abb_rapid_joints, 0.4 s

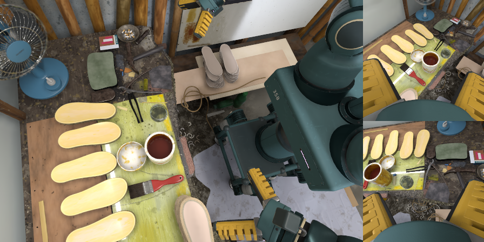R joints 47 16 -7 138 110 38 10, 401 -412 352, 77 12 -63, 13 -99 -4, 87. L joints -1 13 -9 139 101 33 15, 472 115 456, 55 -65 -52, -81 -58 -13, 87. Torso joints 99. Camera 594 64 885, -15 -28 -95, -96 27 7
T_ROB_R: MoveAbsJ [46.8,16.0,-6.7,137.9,110.2,37.8,10.4], vmax, fine, tool0;
T_ROB_R: g_MoveTo 87.1;
T_ROB_L: MoveAbsJ [-0.7,13.2,-9.2,139.2,100.6,33.0,14.7], vmax, fine, tool0;
T_ROB_L: g_MoveTo 87.2;
Set_torso [99.3];

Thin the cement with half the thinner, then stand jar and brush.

T_ROB_R: MoveAbsJ [39.6,28.5,-6.8,135.1,126.1,36.4,-4.9], vmax, fine, tool0;
T_ROB_R: g_MoveTo 87.0;
T_ROB_L: g_MoveTo 87.0;
